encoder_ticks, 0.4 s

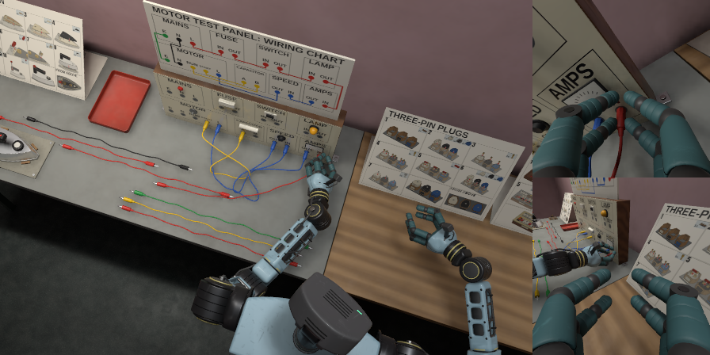R joints -1 58 3 117 107 -46 44, 499 -208 210, 55 78 -29, 82 -57 0, 22, tips 18 -19 131, 19 19 131, -19 19 131, -19 -20 131. L joints 16 -7 -25 82 -58 -44 112, 650 99 65, 95 20 -25, 1 -81 -59, 4, tips 19 10 131, 19 -10 131, -19 -11 131, -19 11 131. Torso joints 662. Base. Camera -126 70 1682, 38 10 -92, 32 -95 2
2040,2710,2079,3385,3271,1525,2547,22,18,-19,131,19,19,131,-19,19,131,-19,-20,131,2227,1964,1767,2981,1391,1548,3324,4,19,10,131,19,-10,131,-19,-11,131,-19,11,131,662,0,0,2048

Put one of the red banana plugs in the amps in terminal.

2038,2710,2081,3387,3271,1526,2548,23,18,-19,131,19,19,131,-19,20,131,-19,-20,131,2220,1964,1766,2992,1390,1546,3320,36,19,26,131,19,-26,131,-19,-4,123,-19,5,123,662,0,0,2048
